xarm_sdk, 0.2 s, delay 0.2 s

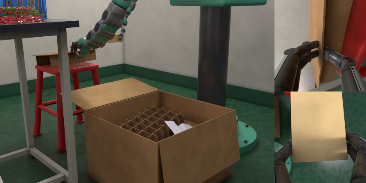R 431 -519 588, 47 16 -87, 33 -94 0, 92, tips 0 -57 146, 12 52 147, -12 52 147. L 750 -251 546, 35 -86 -37, -14 34 -93, 0, tips 0 6 144, 12 -9 146, -12 -8 146. Camera 1035 1577 815, -33 -91 -27, -94 34 -2
right.set_servo_cartesian([431.4, -519.5, 587.9, -180.0, -29.9, 19.3])
right.set_gripper_position(617)
right.move_thumb(0.0, -56.9, 145.7)
right.move_index(11.5, 51.6, 146.7)
right.move_middle(-11.5, 51.9, 146.7)
left.set_servo_cartesian([750.0, -251.1, 546.4, -111.5, 0.1, -157.9])
left.set_gripper_position(0)
left.move_thumb(0.0, 6.3, 144.3)
left.move_index(11.5, -8.6, 146.3)
left.move_middle(-11.5, -8.5, 146.3)

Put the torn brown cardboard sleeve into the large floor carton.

right.set_servo_cartesian([431.4, -519.4, 588.1, -180.0, -29.9, 19.3])
right.set_gripper_position(515)
right.move_thumb(0.0, -43.9, 146.5)
right.move_index(11.5, 39.4, 146.8)
right.move_middle(-11.5, 39.6, 146.7)
left.set_servo_cartesian([739.4, -224.1, 634.2, -113.6, 0.0, -158.1])
left.move_thumb(0.0, -18.5, 128.2)
left.move_index(11.5, 13.4, 135.1)
left.move_middle(-11.5, 13.5, 134.9)
